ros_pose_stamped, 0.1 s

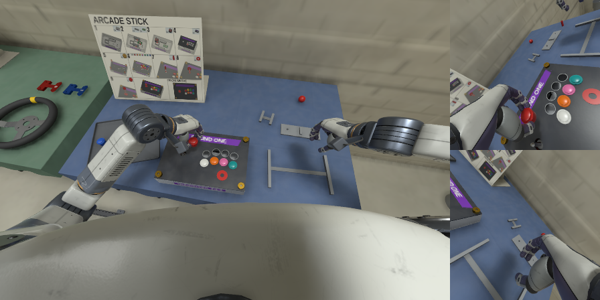R 384 -337 162, 0 0 -100, 99 15 0, 32, tips 15 23 124, 24 70 125, 6 71 125, -10 40 66, -21 39 59. L 430 97 139, 0 0 -100, -75 66 0, 27, tips 15 -26 124, 24 -68 125, 6 -69 125, -10 -43 56, -22 -42 50. Base. Head -3 62. Camera 114 -3 648, 47 -2 -88, -5 -100 0
right_pose: {position: {x: 0.3837, y: -0.3372, z: 0.1623}, orientation: {x: -0.652, y: -0.759, z: 0.001, w: 0.000}}
right_gripper: {position: 0.0323}
right_thumb: {thumb_x: 0.0148, thumb_y: 0.0231, thumb_z: 0.1242}
right_index: {index_x: 0.0240, index_y: 0.0701, index_z: 0.1249}
right_middle: {middle_x: 0.0061, middle_y: 0.0708, middle_z: 0.1253}
right_ring: {ring_x: -0.0099, ring_y: 0.0401, ring_z: 0.0658}
right_little: {little_x: -0.0214, little_y: 0.0387, little_z: 0.0592}
left_pose: {position: {x: 0.4300, y: 0.0971, z: 0.1391}, orientation: {x: -0.410, y: 0.912, z: 0.000, w: 0.001}}
left_gripper: {position: 0.0270}
left_thumb: {thumb_x: 0.0153, thumb_y: -0.0261, thumb_z: 0.1241}
left_index: {index_x: 0.0236, index_y: -0.0676, index_z: 0.1251}
left_middle: {middle_x: 0.0063, middle_y: -0.0688, middle_z: 0.1247}
left_ring: {ring_x: -0.0102, ring_y: -0.0434, ring_z: 0.0557}
left_little: {little_x: -0.0221, little_y: -0.0421, little_z: 0.0505}
base: {forward: 0.0000, left: 0.0000, turn_left: 0.000}
head: {pan: -0.050, tilt: 1.080}

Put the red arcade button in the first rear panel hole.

right_pose: {position: {x: 0.3838, y: -0.3370, z: 0.1623}, orientation: {x: -0.652, y: -0.759, z: 0.000, w: 0.000}}
right_gripper: {position: 0.0321}
right_thumb: {thumb_x: 0.0149, thumb_y: 0.0231, thumb_z: 0.1242}
right_index: {index_x: 0.0239, index_y: 0.0702, index_z: 0.1249}
right_middle: {middle_x: 0.0061, middle_y: 0.0704, middle_z: 0.1246}
right_ring: {ring_x: -0.0100, ring_y: 0.0401, ring_z: 0.0659}
right_little: {little_x: -0.0211, little_y: 0.0387, little_z: 0.0593}
left_pose: {position: {x: 0.4143, y: 0.0609, z: 0.1204}, orientation: {x: -0.409, y: 0.912, z: 0.001, w: 0.000}}
left_gripper: {position: 0.0125}
left_thumb: {thumb_x: 0.0163, thumb_y: -0.0385, thumb_z: 0.1211}
left_index: {index_x: 0.0226, index_y: -0.0613, index_z: 0.1237}
left_middle: {middle_x: 0.0062, middle_y: -0.0635, middle_z: 0.1229}
left_ring: {ring_x: -0.0103, ring_y: -0.0437, ring_z: 0.0556}
left_little: {little_x: -0.0215, little_y: -0.0417, little_z: 0.0509}
